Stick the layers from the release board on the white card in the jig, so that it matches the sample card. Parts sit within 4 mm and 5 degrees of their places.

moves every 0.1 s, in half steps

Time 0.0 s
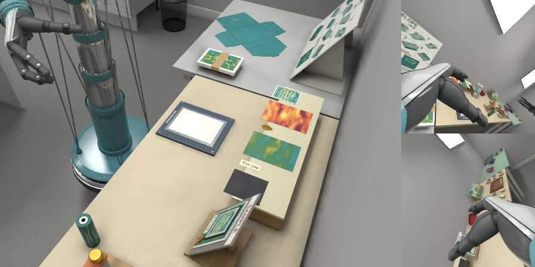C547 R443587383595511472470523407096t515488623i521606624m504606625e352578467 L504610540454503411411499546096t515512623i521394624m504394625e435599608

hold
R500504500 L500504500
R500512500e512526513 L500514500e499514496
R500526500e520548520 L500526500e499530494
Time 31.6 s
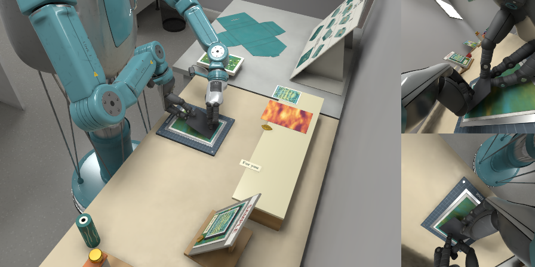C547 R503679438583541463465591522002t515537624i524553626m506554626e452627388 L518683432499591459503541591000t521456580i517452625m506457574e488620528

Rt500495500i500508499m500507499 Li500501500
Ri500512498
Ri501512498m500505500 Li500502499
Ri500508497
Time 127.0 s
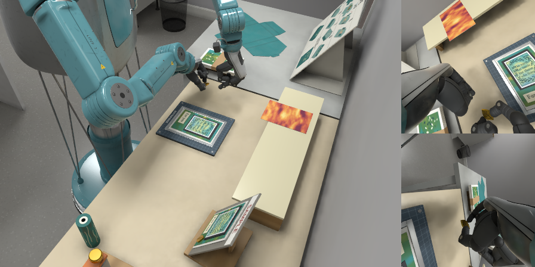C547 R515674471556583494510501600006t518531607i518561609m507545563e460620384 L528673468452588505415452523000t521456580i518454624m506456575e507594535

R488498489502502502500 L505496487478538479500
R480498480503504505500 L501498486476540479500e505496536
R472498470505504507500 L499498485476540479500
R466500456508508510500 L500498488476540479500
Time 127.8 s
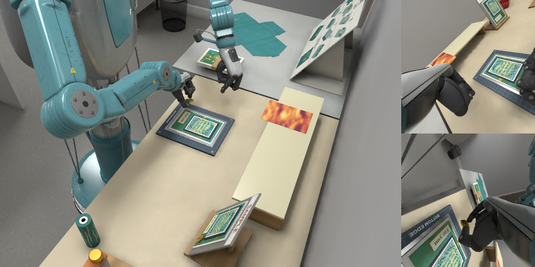C547 R501677449539592497525493597004t518532606i518558607m507545563e446612369 L529673462481598492438495578000t521456580i518454624m506456575e507595549

R465516421512516521500 L500500490474540478500
R472518437511512517500t500503499i500497499m500501500 L500500490477538481500e503492507
R483518456508510512500t500500502i500500502m500499512 L500500492481532484500e507482497
R491514474505506507500t500503502i500498502 L499500494486522489500e505484495
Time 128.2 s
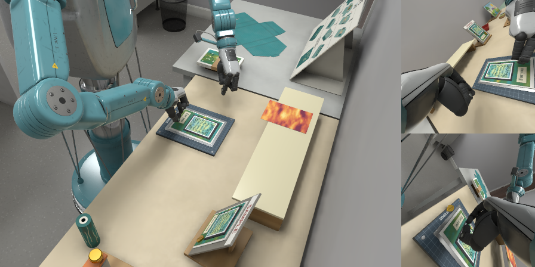C547 R496680438529596501534489593000t518535606i519555607m507543568e439604362 L530673460491598480460515591000t521456580i518454624m506456575e507594551

Rt499503502i500497502 L500500498
Rt499505500i500496500
Rt499505500
R500500500t500501500i499503500
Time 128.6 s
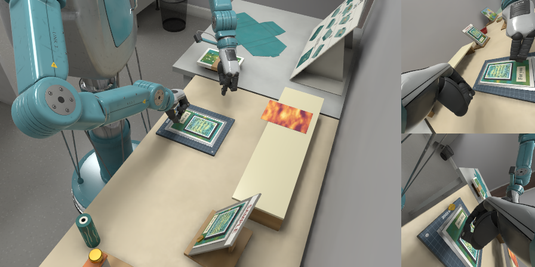C547 R495681437529596501534489593000t517539607i519552608m507543574e439603361 L530673459491597479462517591000t521456580i518454624m506456575e507593551

R500500502502504500500t501494500i499509500
R497500504502512500500t500488500i498513500
R494500507504526503500i499511500
R492500511505538503500
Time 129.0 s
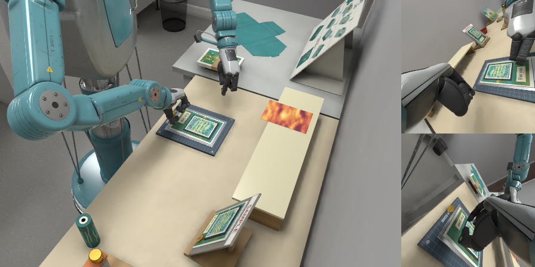C547 R495681438527596500546487588010t517529607i518565608m507544575e435606362 L530673459491597479462516591000t521456580i518454624m506456575e507593551

R491500513507548504500
R491500514507554504500
R491500513507556504500
R491500513509558504500
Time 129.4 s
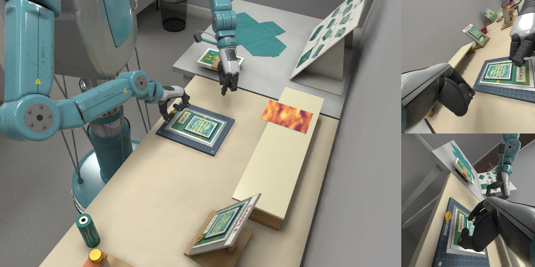C547 R493681441523597496576485563012t517528607i518566608m507544575e423618369 L530673459491597479462516591000t521456580i518454624m506456575e507593551

R491500514509558504500
R491500514507556504500
R491500514507556504500
R491500514507556504500e459548579
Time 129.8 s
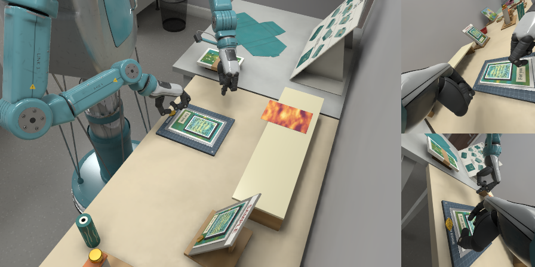C547 R490681443517598494596485525012t517528607i518566608m507544575e412629383 L530673459491597479462516591000t521456580i518454624m506456575e507593551

R491502514507556504500e464544585
R493502515507556504500e469540590
R492504517507556504500e473534594
R492504517507556504500e478528596
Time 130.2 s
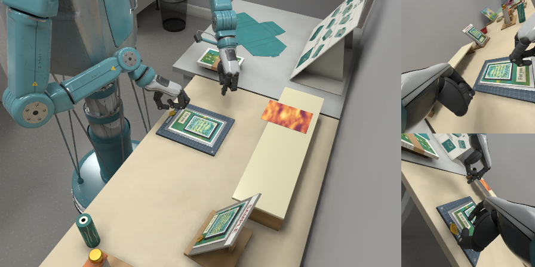C547 R489681446512599494598487484012t517528607i518566608m507544575e405637401 L530673459491597479462516591000t521456580i518454624m506456575e507593551

R493506515507554506500e485522591
R495506513507550506500e493516584
R498506510505540503500e502512562
R498504508504526501500e508508532
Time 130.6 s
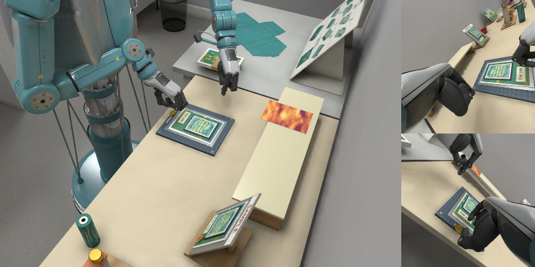C547 R487683449507600496587492452012t517528607i518566608m507544575e403641418 L529673460491597479462516591000t521456580i518454624m506456575e507593551

R499502504502512500500e508504512
R500500502500504500500
hold
hold
hold
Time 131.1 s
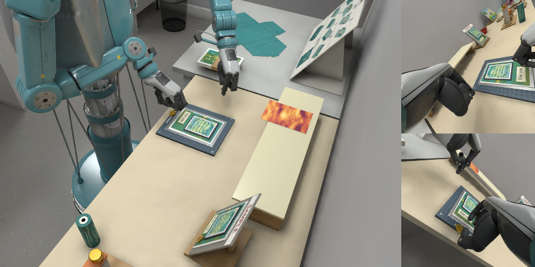C547 R487683449507600496586492449012t517528607i518566608m507544575e404642419 L530673459491597479462516591000t521456580i518454624m506456575e507593551

R500510498e508500491
R500520498e511500484
R500524498e514500482
R500524498e513502486
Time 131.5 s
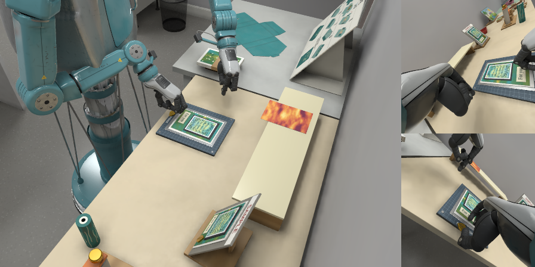C547 R487685449507600496586492449012t517528607i518566608m507544575e405642417 L530673459491597479462516591000t521456580i518454624m506456575e507593551

R500520500502502502500e510502492
R500516500
R500508500500500500500
hold
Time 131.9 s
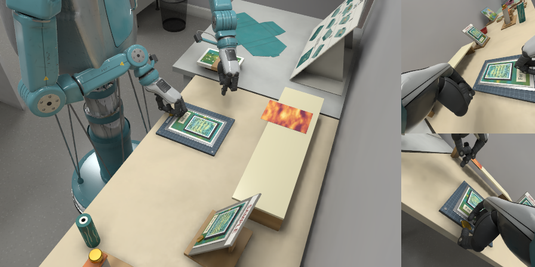C547 R487689449506600496585493448012t517528607i518566608m507544575e407642416 L530673459491597479462516591000t521456580i518454624m506456575e507593551

hold
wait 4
Rt500505500i500495500
hold
Ri500495500
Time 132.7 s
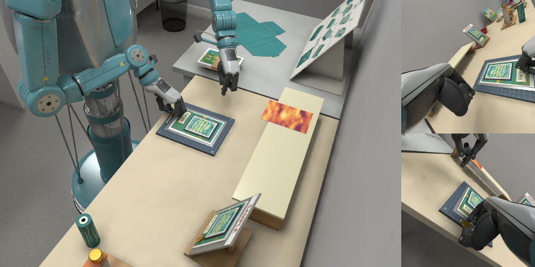C547 R487689449506600496585492449007t517532607i518562608m507544574e407642416 L530673459491597479462516591000t521456580i518454624m506456575e507593551

Ri501495500
Rt500498499i500498499
R500502500t501501498i501496498m500500497
hold
Rt501503499i501496498m500500497
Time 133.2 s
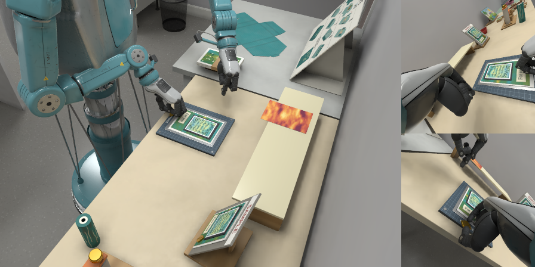C547 R487689449506600496585492448006t518531606i518562608m507544572e407642416 L530673459491597479462516591000t521456580i518454624m506456575e507593551

Rm500500497
Rm500500497
Rt500502499m500500497
Rm500500497
R500496500
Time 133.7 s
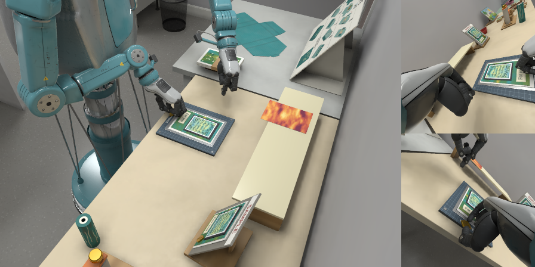C547 R487689449506600496585493449006t517532606i518562608m507544568e407642416 L530673459491597479462516591000t521456580i518454624m506456575e507593551

R500492500m500500497
R502490498500496500500t500502499i500496499
R505490495500492500500t500502500m500501498
R508492491500490500500t500503501i500498502m500500509
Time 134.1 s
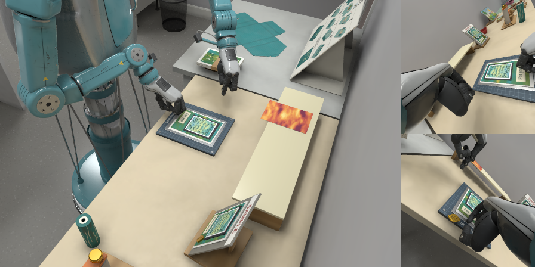C547 R488688449506600496586493450002t518534605i519557606m507544565e407642414 L530673460491597479462516591000t521456580i518454624m506456575e507593551

R505496495500492500500t500503501i500497501
Rt500504501i500496501
Ri501495500
R500498502t500496500i499507500
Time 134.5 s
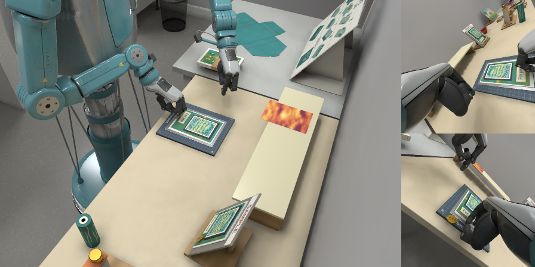C547 R488687448507600497589493454000t518538607i519553608m507544574e407641413 L530673459491597479462516591000t521456580i518454624m506456575e507593551

R503490505t499490500i498514500
R505484513t500490500
R509484526500498498500
R511488535
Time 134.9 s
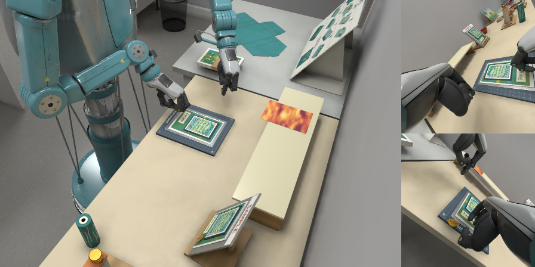C547 R490684451507600497589492455012t517528606i517566608m507544574e408642415 L530673459491597479462516591000t521456580i518454624m506456575e507593551

R510494533498498500500t500499500
R507500524498498500500
R504502511
hold
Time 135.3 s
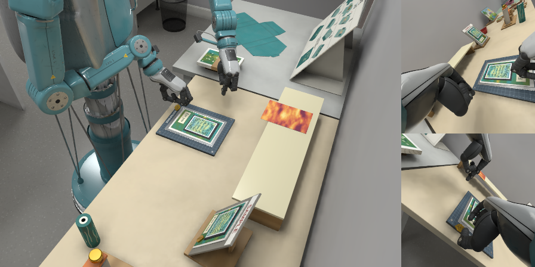C547 R491684456508600496589491456013t518528606i517567608m507544574e410643419 L530673459491597479462516591000t521456580i518454624m506456575e507593551

hold
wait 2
R498508500
R498516502
R498520502500502498500
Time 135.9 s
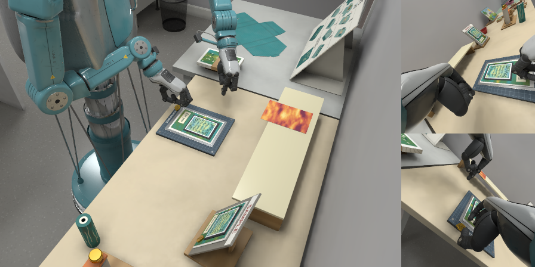C547 R491685456508600496589491456013t518528606i517567608m507544574e410643419 L530673459491597479462516591000t521456580i518454624m506456575e507593551

R498520502
R498516500
R500512500
R500508498
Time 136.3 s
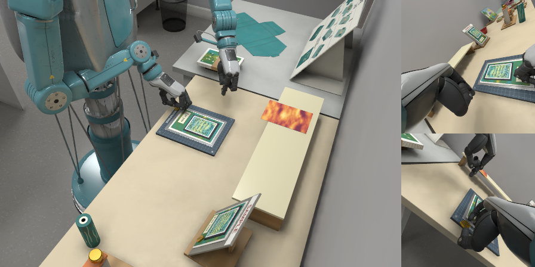C547 R491689456508600496589491455013t518528606i517567608m507544574e409643419 L530673459491597479462516591000t521456580i518454624m506456575e507593551

hold
R500500500
Rt500503500i500497500
Rt500505500i501495500
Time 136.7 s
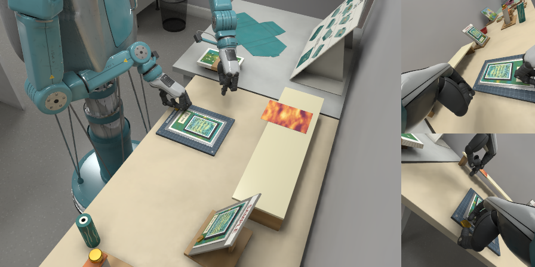C547 R491689456508600496589491455011t518529606i517565608m507544574e409643419 L530673459491597479462516591000t521456580i518454624m506456575e507593551

Ri501495500
Ri501495500
Ri500495500
Rt500497499i500499499
Rt500500499i500497498m500500498
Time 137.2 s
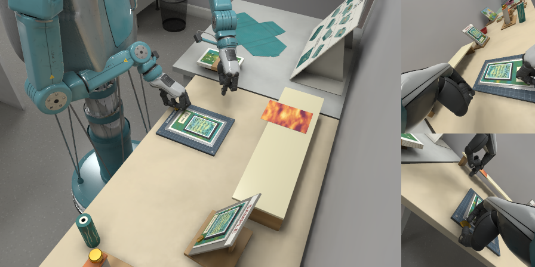C547 R491689456509600496589491455006t517531607i518561609m507544574e410643419 L530673459491597479462516591000t521456580i518454624m506456575e507593551

Rm500500497
Rt500502500i500497499m500500497
Rt500502499m500500497
Rt500502499m500500497
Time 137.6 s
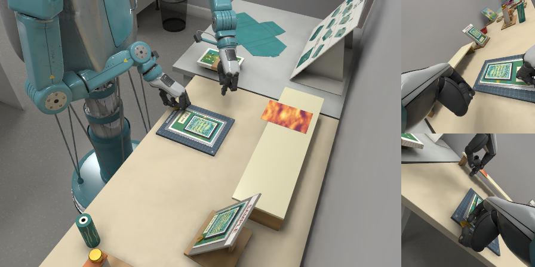C547 R491689456508600496589491455006t518531606i518560608m507544571e409643419 L530673459491597479462516591000t521456580i518454624m506456575e507593551

Rm500500497
Rm500500497
hold
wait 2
R500498500 L500500500498502498500
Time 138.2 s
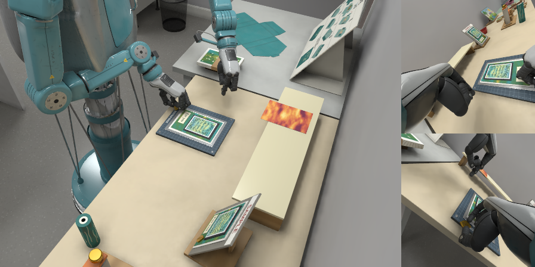C547 R491689456508600496589491455006t518532606i518561608m507544567e409643419 L530673459491597479462516591000t521456580i518454624m506456575e507593551

R500492498 L500500498496506497500e495512505
R502488498500498500500 L501500496493512494500
R505490497500496500500 L501500496489516492500
R510490492500488500500 L501500494488520489500
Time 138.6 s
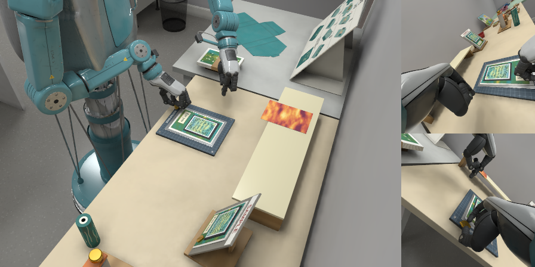C547 R491687456508600496589491456006t518532607i518561608m507544567e410643419 L530672459493597475470522593000t521456580i518454624m506456575e505598553

R513492486500480502500 L501502494486524487500
R512492480502474500500e516494444 L501502494485526485500
R511494478502468500500 L501502494485526485500
R506496479500464500500 L501500494486522487500
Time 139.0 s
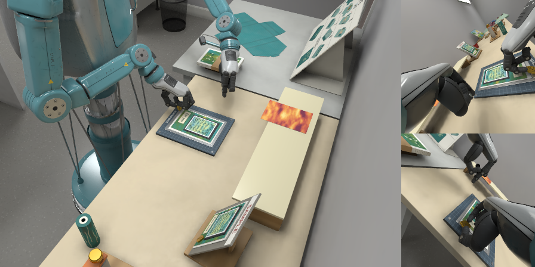C547 R493686452508600498596491473006t518532607i518561608m507544567e412642408 L530673457497594466489534594000t521456580i518454624m506456575e498611554

R502498480500464500500 L499500494488520489500
R500498480500464500500 L501502496491514492500
R500500478502462502500 L500502498493508494500
R500500478502462502500 L500500498496504497500
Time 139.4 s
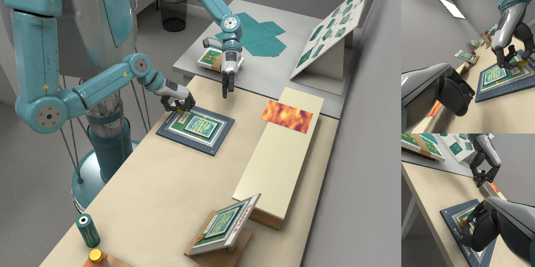C547 R494685448508600500600492500006t518532606i518561608m507544567e415637394 L530672456499591459501541591000t521456580i518454624m506456575e495616552

R500500480500464500500
R498500481500464500500
R498500479502462500500
R500500480502462500500
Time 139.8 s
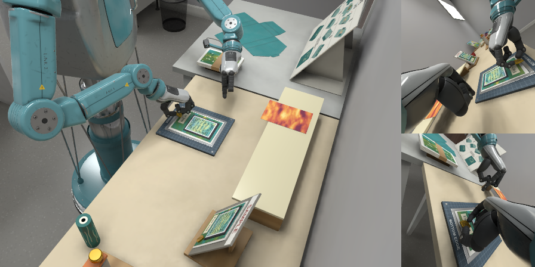C547 R493685444508600502596492527006t518532606i518561608m507544567e419629381 L530673456499591459502541591000t521456580i518454624m506456575e495616552

R500500480500462502500
R498500479500464502500
R498500479502464502500
R498502479502462500500
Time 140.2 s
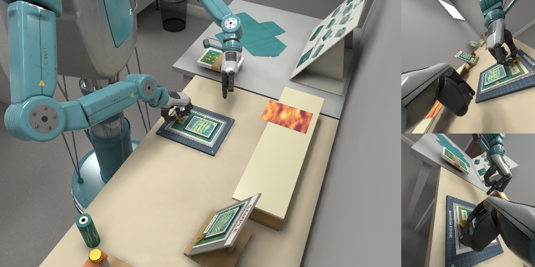C547 R493685439506600504585493552006t518532606i518560608m507544567e425620371 L530673456499591459502541591000t521456580i518454624m506456575e495616552

R500502478502462500500
R500504478502466502500
R502504480500470502500
R503502486500478500500
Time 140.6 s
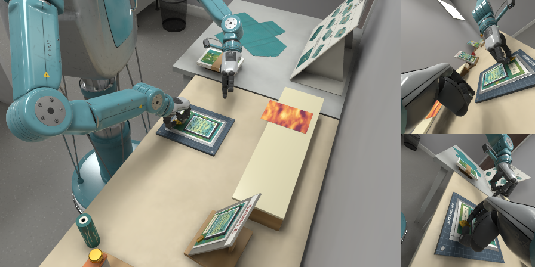C547 R493686435504600506570493572005t518532606i518560608m507544567e433610364 L530673456499591459502541591000t521456580i518454624m506456575e495616552

R502502490500486500500
hold
hold
hold
hold
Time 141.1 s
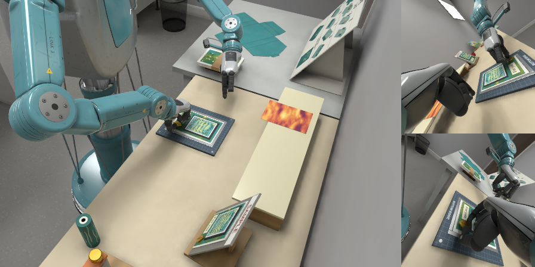C547 R493686434504600506565493576005t518532606i518560608m507544567e435608363 L530673456499591459502541591000t521456580i518454624m506456575e495616552

hold
R500502500501500504500
R502506500500500508500
R504508499500502508500
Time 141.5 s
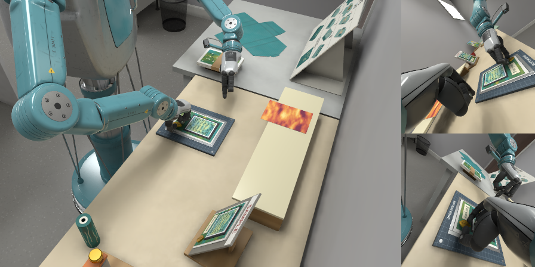C547 R494687434500600506565495576005t518532606i518560608m507544567e436608363 L530673456499591459502541591000t521456580i518454624m506456575e495616552

R502508498498502508500
hold
R500500500500500502500m500500499
Rt500501500i500499500m500500499
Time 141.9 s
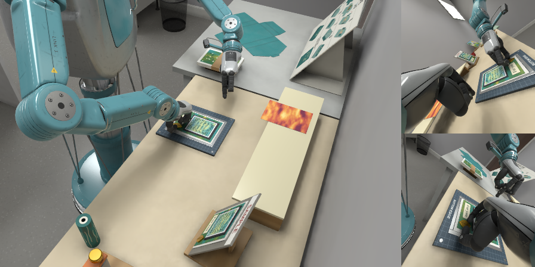C547 R494688434497600506566498575005t518532606i518560608m507544567e437608364 L530673456499591459502541591000t521456580i518454624m506456575e495616552

R500500500t500499500i500501500m500500501
Rt500498500i500502500m500500501
Rt500497500i500503500
Rt499496500i499505500m500500503
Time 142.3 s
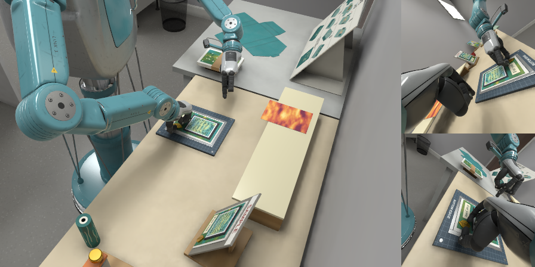C547 R494688434497600506566498575009t518529606i518563608m507544567e438608364 L530673456499591459502541591000t521456580i518454624m506456575e495616552

Rm500500505
Rt500499500m499500505
Rm499500504
R500492500
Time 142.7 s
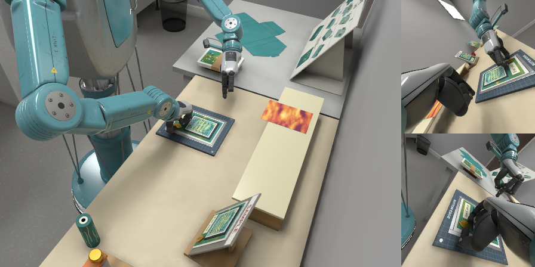C547 R494688434497600506566498575012t517528606i517566608m506543573e438608364 L530673456499591459502541591000t521456580i518454624m506456575e495616552

R500486500
R500482500
R500484500
R500490500
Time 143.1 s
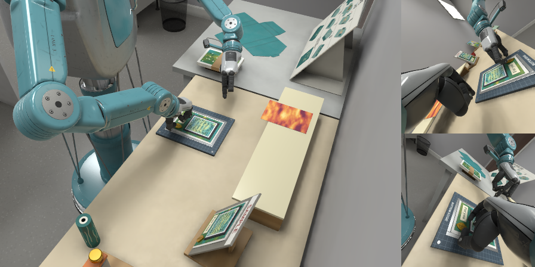C547 R494684434497600506566497575012t518528606i517566608m506543574e437607363 L530673456499591459502541591000t521456580i518454624m506456575e495616552

hold
hold
R500488500497498495500
R498472498492496490500t500497500i500502499 L498500500
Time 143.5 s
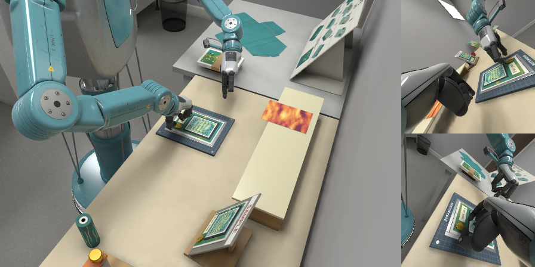C547 R494683434498600505566497575012t518528606i517566608m506543574e437606362 L530673456499591459502541591000t521456580i518454624m506456575e495616552

R498454481486492481500t499492501i499508499 L489502494
R500444461480488469500t498489501i498513501 L474504487
R501442437475484464500t497486509i498516510 L449508471
R500448418473484462500t498485514i499517517 L429514459
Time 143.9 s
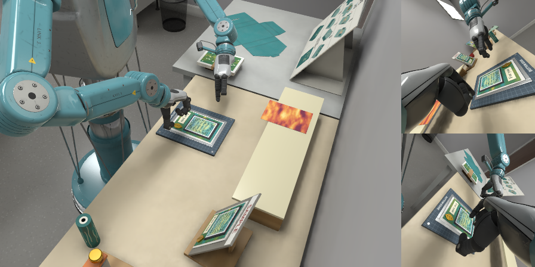C547 R495671423522597490557496582033t515515612i515582614m506544574e431598357 L523674452499591459502541591000t521456580i518454624m506456575e494617552

R502452409472484459500t500481515i500514514 L414516452e502498488
R502456411473484462500t502480509i500516507 L410516451500500498500
R500466433479488471500t501482503i500512501 L428512461
R501478455488492481500i500510499 L451508472
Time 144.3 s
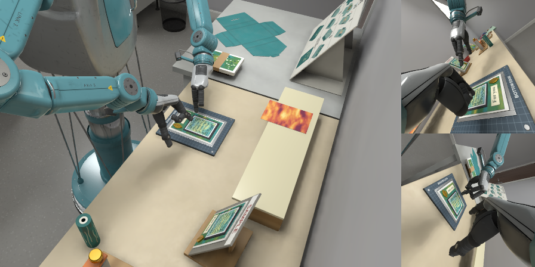C547 R495662406546586477548497588067t516491624i515602625m506544574e422582352 L506677442500591459502540591000t521456580i518454624m506456575e496615548

R502486468490494488500t499495499 L465508481
R502486470490496488500 L465506481e511482476
R500486469490496488500 L463506480e497502483
R500486471490494488500i500501500 L462510478e477532491
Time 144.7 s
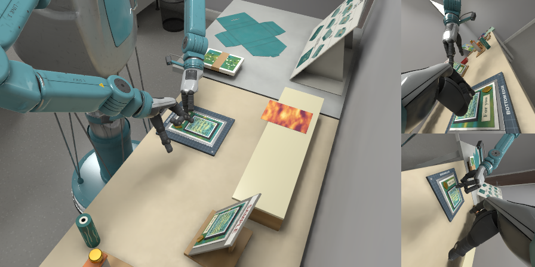C547 R496659400554580474545499589071t515488623i515605624m506544574e420575351 L499679438499591459503541591000t521456580i518454624m506456575e497613544

R499488473492496488500 L465516481e465546493
R499492484495498493500 L473520484e469536490
L480522486e483518484
L490524490e496504481
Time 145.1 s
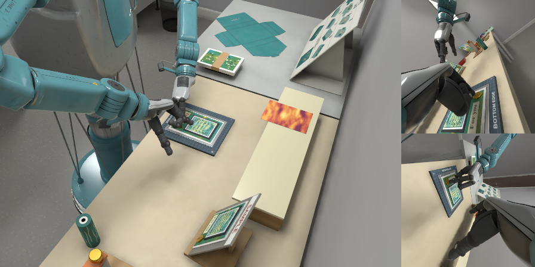C547 R496658397558577472543500590071t515488623i515604624m506544574e420572351 L493683435499591459503541591000t521456580i518454624m506456575e492620542

R502500500 L497522493e504494480
L500514498e505492487
Li499498501e503496495
hold
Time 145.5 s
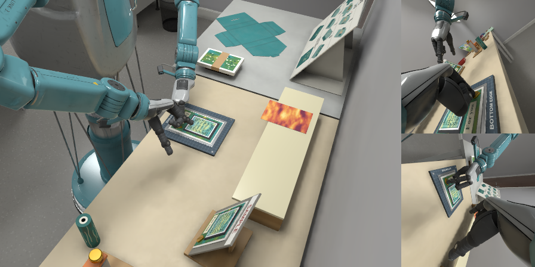C547 R496658397558577472543500590071t515488623i515604624m506544574e420572351 L493684434499591459503541591000t521456580i518455624m506456575e493618539

hold
Li499496501
hold
Li499497501
hold
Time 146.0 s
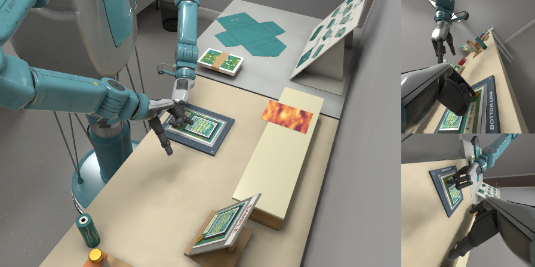C547 R496658397558577472543500590071t515488623i515604624m506544574e420572351 L493684434499591459503541591000t521456581i518454624m506456575e493618539

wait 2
Li499496501
R502500498
Li499497501
Li499496502
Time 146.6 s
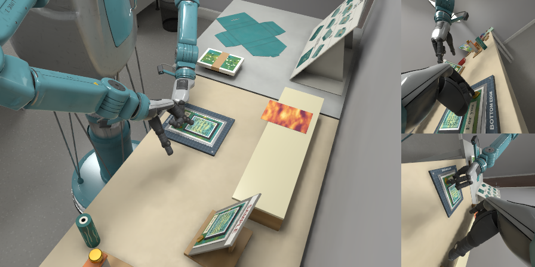C547 R497658397558577472543500590071t515488623i515604624m506544574e420572351 L493684434499591459503541591000t521456581i517454624m506456575e493618539

hold
R500502498
Li499496501
L498502500e496506501
